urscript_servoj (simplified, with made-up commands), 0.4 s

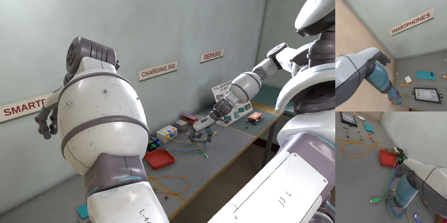R joints 92 76 -124 125 24 -30 58, 474 -301 85, 2 1 -100, 88 47 2, 19, tips 24 31 133, 25 85 135, 9 55 93. L joints 68 70 -36 117 63 -91 45, 621 414 489, 0 0 -100, -99 -17 0, 119, tips 22 14 152, 30 -130 154, 6 -130 154. Torso joints 558. Base. Camera 137 771 825, 41 -80 -44, -89 -46 0
right: servoj([1.6042, 1.3279, -2.1643, 2.1807, 0.4111, -0.5198, 1.0160])
right: rq_move(214)
right: set_thumb([0.024, 0.031, 0.133])
right: set_index([0.025, 0.085, 0.135])
right: set_middle([0.009, 0.055, 0.093])
left: servoj([1.1815, 1.2220, -0.6253, 2.0343, 1.1058, -1.5851, 0.7822])
left: rq_move(0)
left: set_thumb([0.022, 0.014, 0.152])
left: set_index([0.030, -0.130, 0.154])
left: set_middle([0.006, -0.130, 0.154])
set_torso([0.558])
set_base([0.000, 0.000, 0.0000])

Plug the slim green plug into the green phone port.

right: servoj([1.6520, 1.3229, -2.2485, 2.0846, 0.8950, -0.2891, 0.3066])
left: servoj([1.1784, 1.2209, -0.6280, 2.0328, 1.1040, -1.5843, 0.7818])
set_base([0.000, 0.000, 0.0001])
